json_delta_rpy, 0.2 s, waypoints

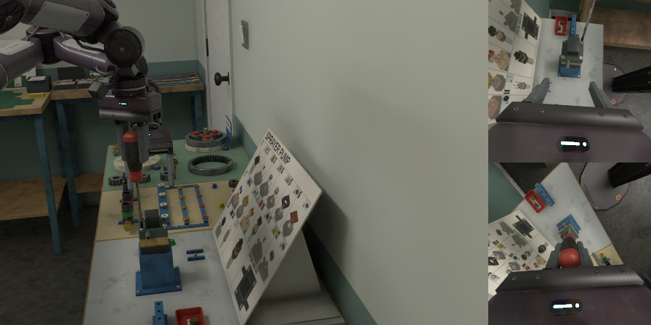R 440 38 299, -1 -1 -100, -89 45 0, 29. L 456 167 187, 4 -57 -82, -100 -7 0, 78. Base. Camera 547 -1034 646, 9 94 -33, 99 -11 -3

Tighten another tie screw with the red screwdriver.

{"right": {"position": {"x": -0.7, "y": 0.6, "z": 1.3}, "rotation": {"roll": 0.0, "pitch": 0.1, "yaw": 28.0}, "grip": 0.00}, "left": {"position": {"x": -1.0, "y": -0.1, "z": 0.6}, "rotation": {"roll": 0.0, "pitch": -0.1, "yaw": 0.0}}, "base": {"forward": -0.1, "left": 0.1, "turn_left": 0.0}}
